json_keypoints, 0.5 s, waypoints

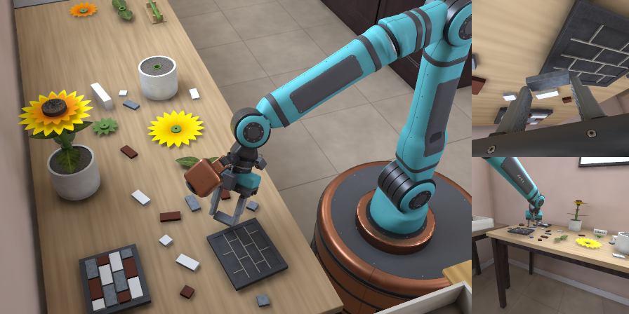R 702 -87 65, 50 21 -84, -38 92 0, 52. Camera 1146 567 1017, -43 -58 -69, -80 59 0
{"arm": {"points": [641.6, -112.4, 166.1, 715.5, -120.2, 65.3, 687.9, -53.8, 65.6]}}

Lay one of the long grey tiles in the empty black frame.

{"arm": {"points": [661.9, -55.7, 163.6, 727.0, -91.2, 63.2, 728.2, -22.1, 63.3]}}
